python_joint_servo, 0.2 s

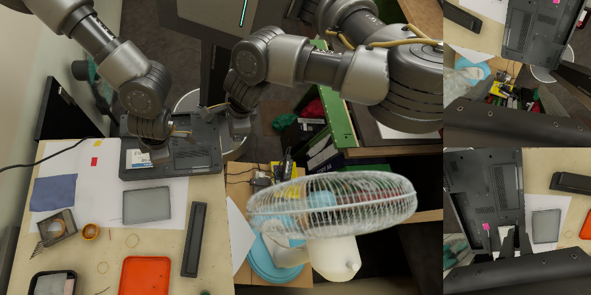R joints 115 -4 -127 97 -49 21 -113, 494 -15 878, 0 0 -100, 84 55 0, 10. L joints 115 21 -107 137 -68 10 139, 371 148 927, 0 -1 -100, -91 -42 0, 92. Torso joints 663. Base. Camera 681 157 1529, -38 -3 -92, -32 94 10
right.servo_j([2.008, -0.078, -2.214, 1.689, -0.858, 0.360, -1.969])
right.gripper.move(0.010)
left.servo_j([2.003, 0.372, -1.873, 2.387, -1.178, 0.175, 2.423])
left.gripper.move(0.092)
torso.move(0.663)
base.move(0.000, 0.000, 0.000)

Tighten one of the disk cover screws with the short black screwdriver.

right.servo_j([2.017, -0.086, -2.229, 1.687, -0.839, 0.368, -2.110])
right.gripper.move(0.000)
left.servo_j([2.003, 0.372, -1.873, 2.388, -1.178, 0.174, 2.424])
